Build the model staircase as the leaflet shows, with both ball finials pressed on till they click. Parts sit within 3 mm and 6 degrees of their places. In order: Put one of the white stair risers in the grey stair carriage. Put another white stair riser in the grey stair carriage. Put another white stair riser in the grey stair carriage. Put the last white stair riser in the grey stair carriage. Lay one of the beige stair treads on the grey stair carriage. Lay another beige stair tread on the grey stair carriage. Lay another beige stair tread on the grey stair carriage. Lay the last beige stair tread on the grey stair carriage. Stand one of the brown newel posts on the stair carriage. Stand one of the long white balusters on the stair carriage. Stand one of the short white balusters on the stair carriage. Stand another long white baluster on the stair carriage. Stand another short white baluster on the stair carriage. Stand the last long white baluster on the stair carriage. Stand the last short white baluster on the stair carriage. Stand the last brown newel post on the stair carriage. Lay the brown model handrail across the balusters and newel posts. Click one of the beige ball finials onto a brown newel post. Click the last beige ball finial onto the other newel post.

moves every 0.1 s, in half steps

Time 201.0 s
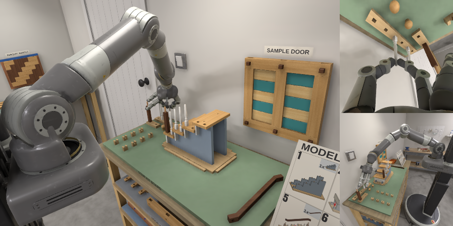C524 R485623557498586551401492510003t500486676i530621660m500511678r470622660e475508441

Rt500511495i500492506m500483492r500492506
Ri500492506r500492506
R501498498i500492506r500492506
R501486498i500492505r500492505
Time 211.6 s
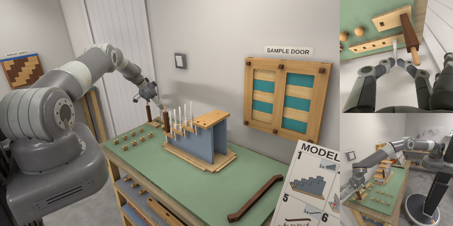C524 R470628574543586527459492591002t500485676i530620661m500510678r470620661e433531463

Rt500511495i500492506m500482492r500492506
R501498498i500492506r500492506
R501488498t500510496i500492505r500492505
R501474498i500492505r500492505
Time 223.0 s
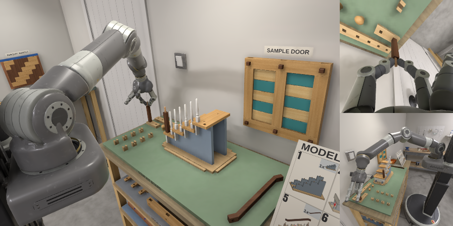C524 R452619570501594535404491528003t500484676i530620661m500510678r470620661e455516455

Rt500512495i500492506m500482491r500492506
Rt500510496i500492506m500484493r500492506
R501498498t500505498i500492506m500491496r500492506
R501486498i500492505r500492505
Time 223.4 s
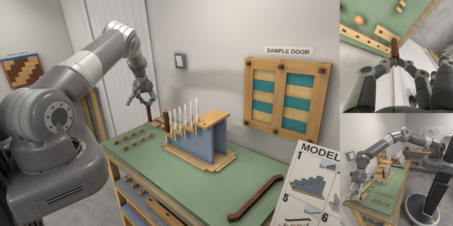C524 R452619570501594535404490528004t500484676i530611668m500511678r470611668e455516455

R500472500i500492505r500492505
R501452498
R502436494i500494503r500494503
R509416482500502500500
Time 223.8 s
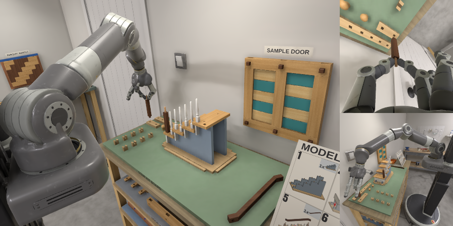C524 R453607569501593536405491528004t500484676i530603673m500511678r470603673e455510453

R518404469i500495502r500495502
R530402450t500506498i500495502m500489496r500495502
R539412434t500507497i500495502m500488495r500495502
R548424421t500509497i500496502m500486494r500496502
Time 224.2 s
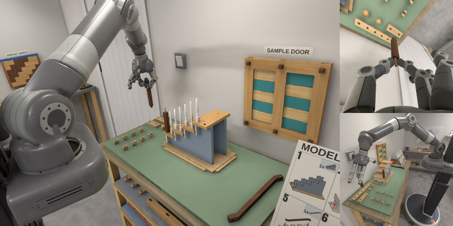C524 R460587558502593536405491529003t500484676i530597675m500510678r470597675e459492441

R552436412497502500500t500510496m500484493e536428420
R553442407t500511496m500483492e532434416
R554444410m500482491
R554444410
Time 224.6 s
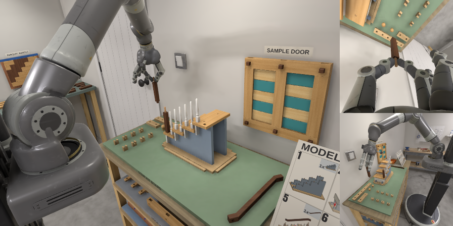C524 R471573538502593536405491530003t500485676i530595676m500510678r470595676e465476422

R554444410
R555442409499502502500
R553442407
R553444407
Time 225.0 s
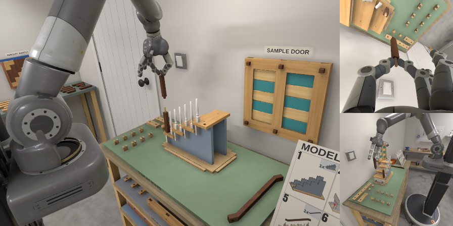C524 R483561517502593536405491530003t500485676i530595676m500510678r470595676e466464403

R555444409
R555444409497502500500
R555442409
R554442410
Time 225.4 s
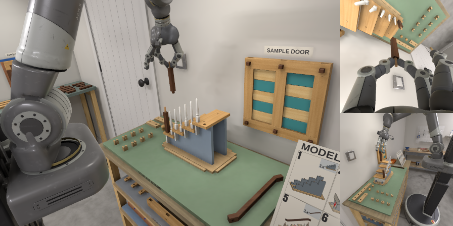C524 R495548497503593536405491531003t500485676i530595676m500510678r470595676e460456385

R554444410
R556442410
R555442409499502502500
R555446409
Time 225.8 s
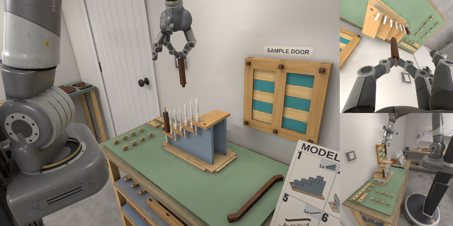C524 R507535477503593536406491532003t500485676i530595676m500510678r470595676e450451374

R556452407
R555472409
R553500415
R543538432500502500500
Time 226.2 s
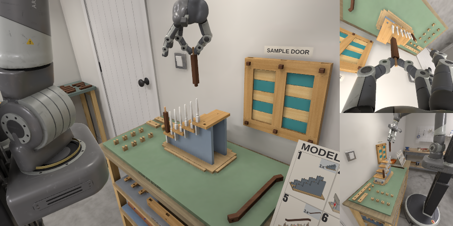C524 R518532458503593536406491532003t500485676i530595676m500510678r470595676e442449370

R531572451
R519596471
R509608487
R504600495
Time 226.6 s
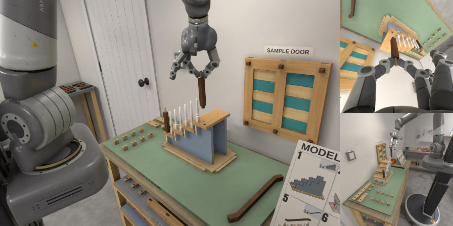C524 R522554452503593536406490533003t500485676i530595676m500510678r470595676e450450368

R500580500
R498556499
R498536499
R500518500
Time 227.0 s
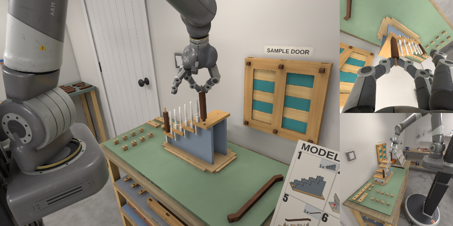C524 R521565452503593536406490533003t500485676i530595676m500510678r470595676e457453367

R500508500
R500504500
R500502500
hold
R500500500
hold
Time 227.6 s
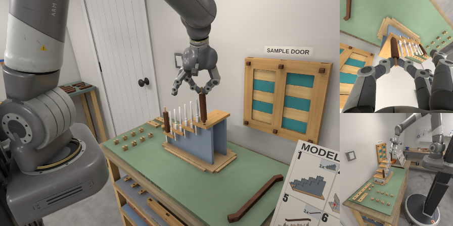C524 R522566452503593536406491533003t500485676i530595676m500510678r470595676e458453367

hold
R503508502502496501500e520508490
R508512503503494502500
R509508502503496502500
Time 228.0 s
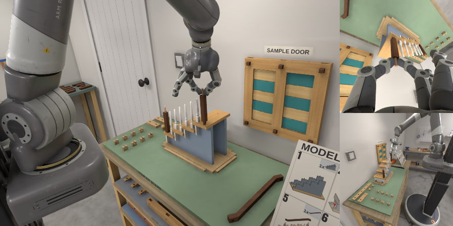C524 R523568453501593537405489530003t500485676i530595676m500510678r470595676e461455365

hold
R497500500
hold
hold
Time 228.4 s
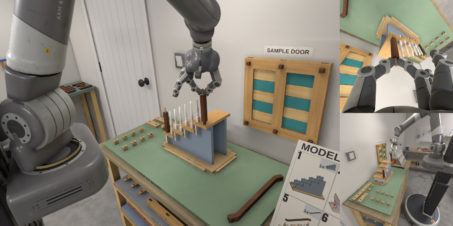C524 R523568453501593537405489530003t500485676i530595676m500510678r470595676e462455365

R500502500
R498504499
R498506499
R500506500502500501500
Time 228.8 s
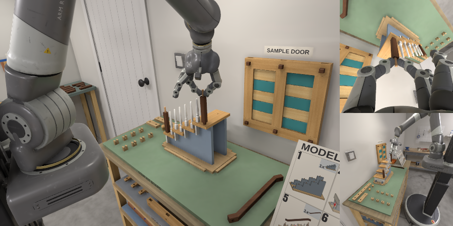C524 R522569453501593538405489530003t500485676i530595676m500510678r470595676e463455365

R500506500
R500506500
R500506500
R500506500
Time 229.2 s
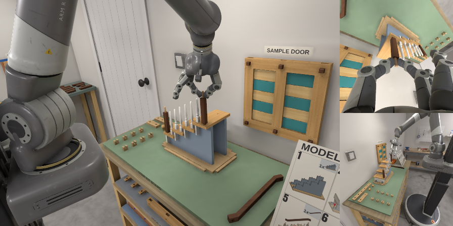C524 R522571453500592538405488530003t500485676i530595676m500510678r470595676e464456365

R500508500
R500508500
R500506500
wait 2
R501502498t500506498m500491496
Rt500499500m500499500
